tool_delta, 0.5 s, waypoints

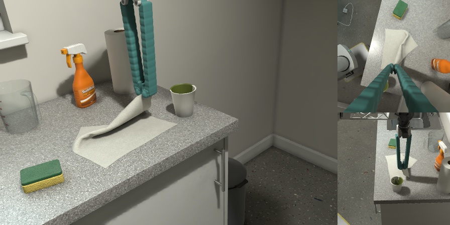R -101 390 931, 0 100 1, -74 0 68, 1. Camera 1418, -3 46 89, 100 7 0

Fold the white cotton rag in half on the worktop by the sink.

R500500500500501500499
